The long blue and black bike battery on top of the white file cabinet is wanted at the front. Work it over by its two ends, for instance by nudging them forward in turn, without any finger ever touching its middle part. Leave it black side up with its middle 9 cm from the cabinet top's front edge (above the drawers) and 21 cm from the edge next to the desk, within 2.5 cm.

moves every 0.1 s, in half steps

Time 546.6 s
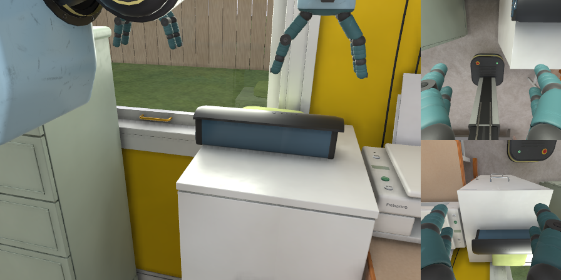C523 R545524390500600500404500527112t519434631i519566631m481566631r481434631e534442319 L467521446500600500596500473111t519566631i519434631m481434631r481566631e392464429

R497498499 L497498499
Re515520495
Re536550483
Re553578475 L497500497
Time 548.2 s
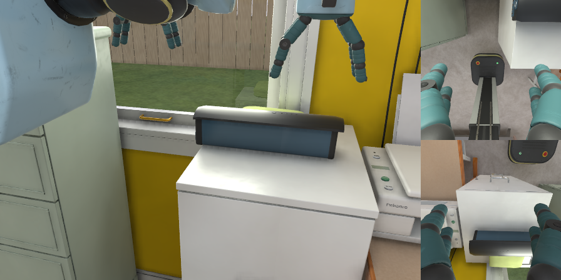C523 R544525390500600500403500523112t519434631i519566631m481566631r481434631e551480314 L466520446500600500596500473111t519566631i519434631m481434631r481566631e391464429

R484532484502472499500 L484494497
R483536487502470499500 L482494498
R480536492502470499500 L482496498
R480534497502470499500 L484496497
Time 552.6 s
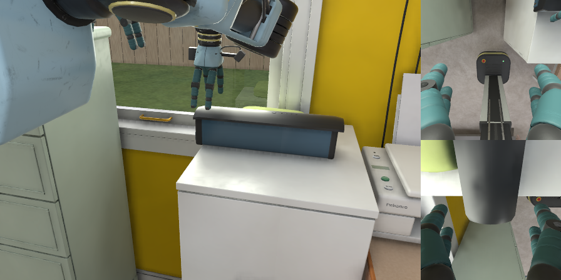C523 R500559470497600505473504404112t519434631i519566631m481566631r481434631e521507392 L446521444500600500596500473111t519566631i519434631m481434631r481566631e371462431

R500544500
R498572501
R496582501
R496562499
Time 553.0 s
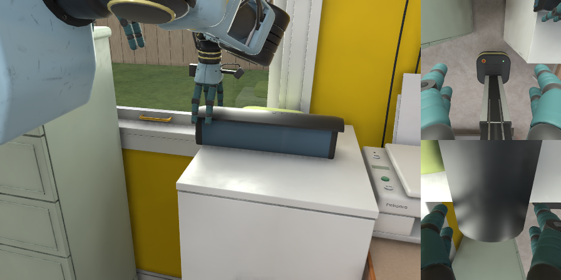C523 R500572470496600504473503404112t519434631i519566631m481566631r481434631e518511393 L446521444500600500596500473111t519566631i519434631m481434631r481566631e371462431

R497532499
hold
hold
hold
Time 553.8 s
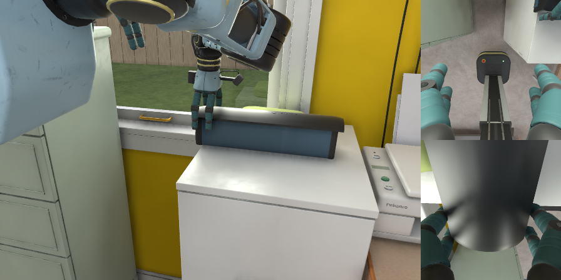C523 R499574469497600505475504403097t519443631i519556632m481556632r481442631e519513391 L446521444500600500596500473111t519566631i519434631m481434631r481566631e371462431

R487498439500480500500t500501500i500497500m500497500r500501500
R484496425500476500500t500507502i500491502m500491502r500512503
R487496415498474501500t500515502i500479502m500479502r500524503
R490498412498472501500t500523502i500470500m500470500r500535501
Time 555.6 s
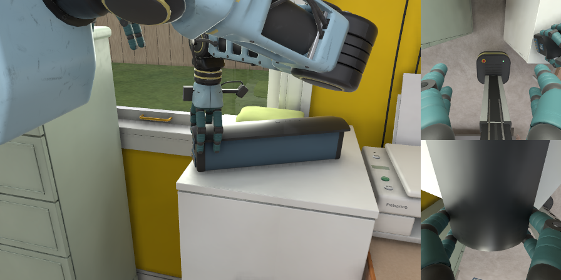C523 R498574433494600503518504402084t518447632i519548633m481547633r481446632e542515367 L446521444500600500596500473111t519566631i519434631m481434631r481566631e371462431

R502474495t500497500i500503500m500503500r500497500
R503452497t500495500i500505500m500504500r500495500
R506438498t500489500i500516499m500516499r500490500
R522428501499500498500t500489499i500516498m500518498r500490499
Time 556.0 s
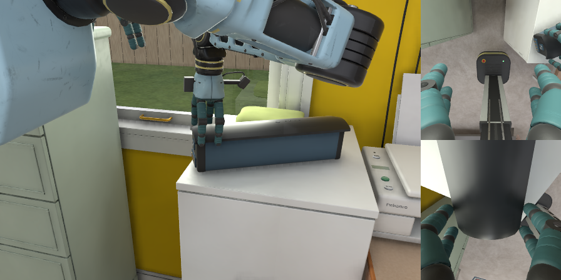C523 R499567433494600503517504402098t518440632i519554633m481554633r481440632e543512366 L446520444500600500596500473111t519566631i519434631m481434631r481566631e371462431

R544428506500500494500t500494499m500513498r500494499
R574448510500500489500i500505499m500505499
R596474515499500485500
R610492516500500483500
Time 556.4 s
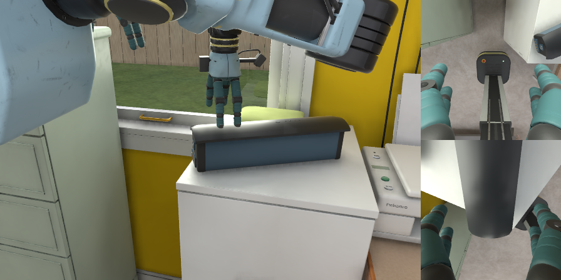C523 R510557435499600504517504402112t518434631i519566631m481566631r481435631e546508365 L446521444500600500596500473111t519566631i519434631m481434631r481566631e371462431

R614498517500500483500
R615500519502500482500
R615500519502502482500
R615500519502500480500
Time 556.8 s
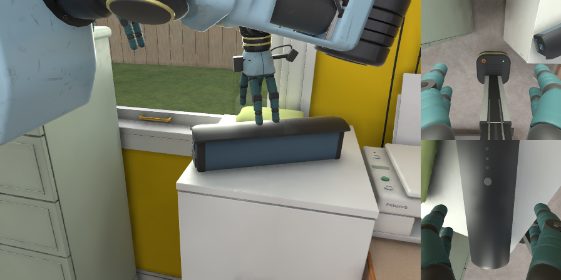C523 R531557439509600504518502402112t518434631i519566631m481566631r481435631e547505363 L447521444500600500596500473111t519566631i519434631m481434631r481566631e371462431

R614500517502500480500r500499500
R615500519502500480500
R615500519502500482500
R615500519502500482500
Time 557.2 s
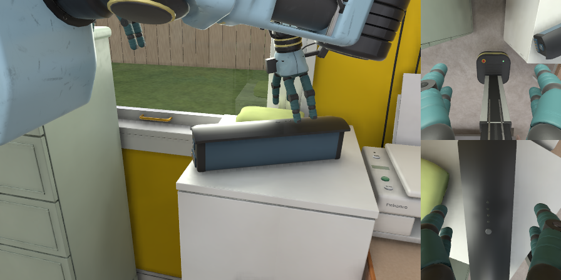C523 R553558442519598504518501402112t518434631i519566631m481566631r481434631e547503363 L447521444500600500596500473111t519566631i519434631m481434631r481566631e371462431

R610498518502500480500
R594498514502500482500
R572498511504500486500
R540498505503500490500
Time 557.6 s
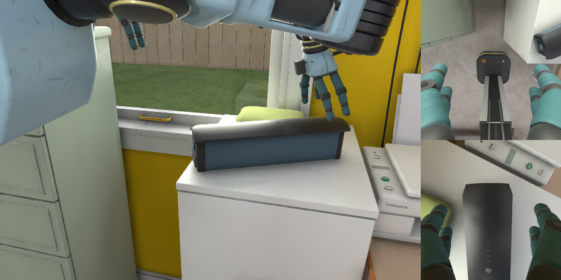C523 R569558445527596504517500402112t518434631i519566631m481566631r481433631e546502366 L447521444500600500596500473111t519566631i519434631m481434631r481566631e371462431

hold
R502498499
hold
hold
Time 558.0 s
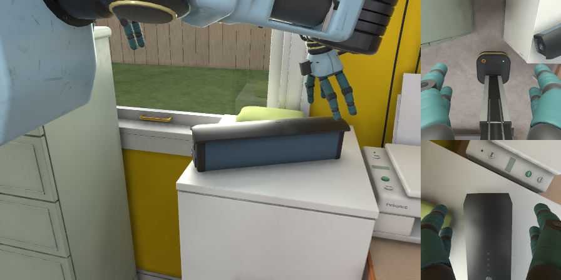C523 R573558446530595505517500402112t518434631i519566631m481566631r481433631e546502367 L447521444500600500596500473111t519566631i519434631m481434631r481566631e371462431

hold
hold
hold
R495498498
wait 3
R504520505500498500500
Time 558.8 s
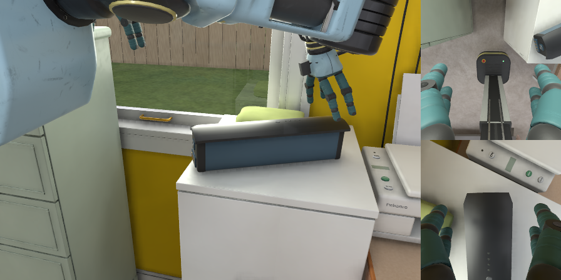C523 R573558446530595505517500402112t518434631i519566631m481566631r481433631e546502367 L447521444500600500596500473111t519566631i519434631m481434631r481566631e371462431

R512542511
R517562511
R518568504
R516554486501504497500
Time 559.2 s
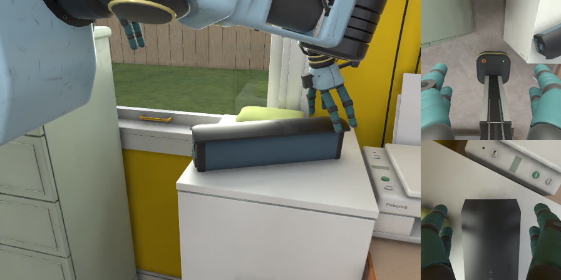C523 R576567448529595505518500402112t518434631i519566631m481566631r481433631e543506370 L447521444500600500596500473111t519566631i519434631m481434631r481566631e371462431

R514534461501510497500
R511514435502518499500
R506504415500524500500
R503500399498528501500r500505502
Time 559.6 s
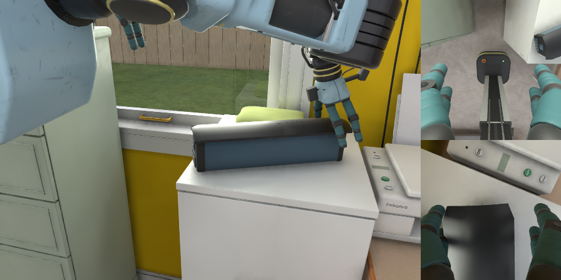C523 R578572440531595504509501400112t518431630i519566631m481566631r481428629e547507362 L446521444500600500596500473111t519566631i519434631m481434631r481566631e371462431

R498500392498532501500t500504502r500507503
R494500392498532501500r500509504
R489500396498532501500t501505503r500510504
R483500402498532501500t501505502r500510504
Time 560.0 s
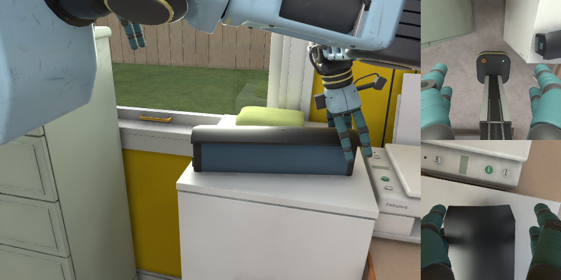C523 R578572422531595498490501401112t518432631i519566631m481566631r481430629e552504347 L447521444500600500596500473111t519566631i519434631m481434631r481566631e371462431

R479500410496530501500r500510504
R480500424497526503500r500511504
R481498441497518503500
R483488464496512501500r500511504
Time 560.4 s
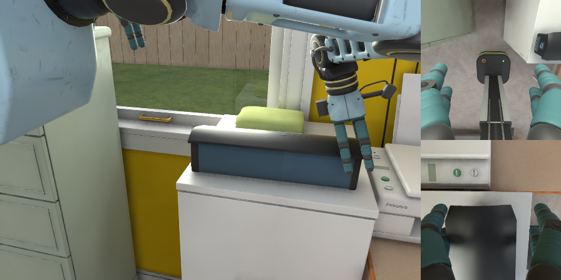C523 R575572408530595494474502403112t519434631i519566631m481566631r481432630e554500337 L447521444500600500596500473111t519566631i519434631m481434631r481566631e371462431

R484472484t499503501
R480448505r500510503
R478426516t499499500
R471402521t500497499r500506501
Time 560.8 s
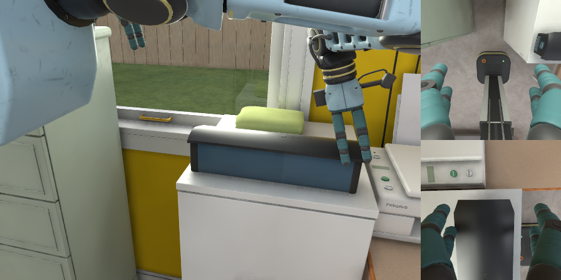C523 R572564408530595491472500404112t518437632i519566631m481566631r481441633e554498337 L447521444500600500596500473111t519566631i519434631m481434631r481566631e371462431

R467388520r500496499
R465390516r500492498
R470404511
R480438503
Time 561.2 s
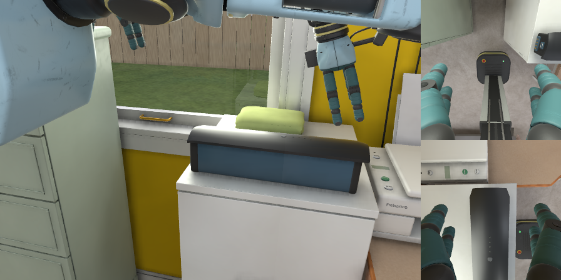C523 R567546411530595492472500404112t518434631i519566631m481566631r481436632e555496339 L447521444500600500596500473111t519566631i519434631m481434631r481566631e371462431

Rr500498499
hold
hold
R497498499
hold
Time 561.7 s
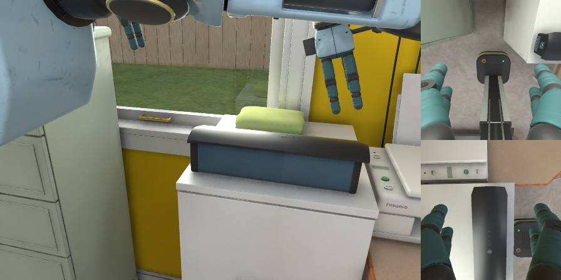C523 R566542411529595491472500404112t518434631i519566631m481566631r481434631e555496339 L447521444500600500596500473111t519566631i519434631m481434631r481566631e371462431

R496498499
hold
hold
hold
hold
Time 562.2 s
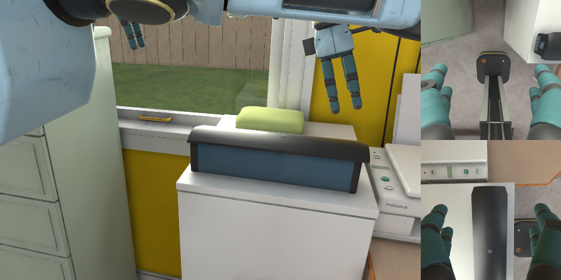C523 R566542411529595491472500404112t518434631i519566631m481566631r481434631e555496340 L447521444500600500596500473111t519566631i519434631m481434631r481566631e371462431

hold
hold
hold
hold
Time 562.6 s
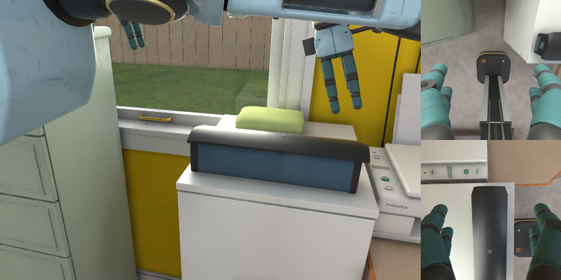C523 R566542411529595491472500404112t518434631i519566631m481566631r481434631e555496340 L447521444500600500596500473111t519566631i519434631m481434631r481566631e371462431

done
